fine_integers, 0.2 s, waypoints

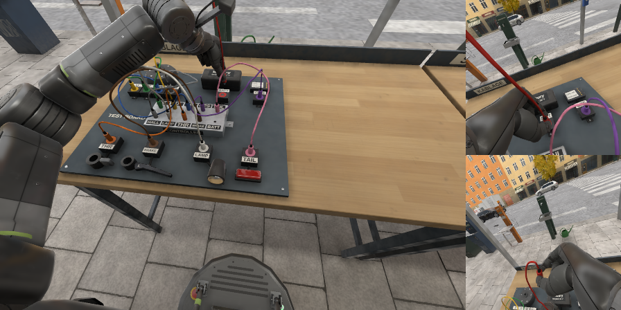R 643 56 478, 14 83 -54, 99 -17 0, 1, tips 14 35 124, 16 58 126, 7 44 66, -10 42 58, -21 41 53. L 639 108 121, 4 -33 -94, -100 -9 -1, 2, tips 15 -34 124, 16 -56 125, 7 -45 63, -10 -42 56, -22 -42 51. Base. Camera 150 12 418, 56 9 -82, 12 -99 -2
64290,5566,47826,-17698,-14948,-9706,116,1395,3503,12391,1593,5828,12565,681,4410,6557,-1007,4205,5847,-2131,4085,5299,63906,10772,12120,21375,-19635,3748,201,1493,-3386,12396,1599,-5638,12547,679,-4536,6251,-1028,-4197,5607,-2200,-4181,5127,0,0,0

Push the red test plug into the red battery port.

64971,2889,44265,-17748,-15242,-9387,0,1584,4216,12181,1684,5137,12364,678,4412,6571,-1019,4200,5840,-2082,4088,5312,63938,10733,12081,21381,-19638,3739,0,1586,-4656,11973,1797,-4421,12090,676,-4533,6231,-1068,-4226,5603,-2168,-4199,5101,4,-3,1
